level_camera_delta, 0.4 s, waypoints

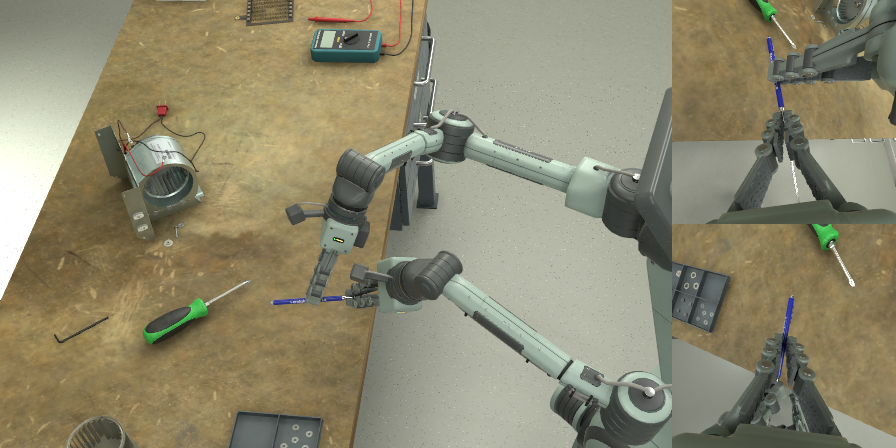R -184 1466 1175, -39 88 -26, 2 29 96, 7. L -116 1477 1167, -56 71 43, 0 -52 85, 2. Camera 2452, -8 74 67, 99 10 0

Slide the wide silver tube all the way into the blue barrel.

R504500499499499499493 L498500500500500501513
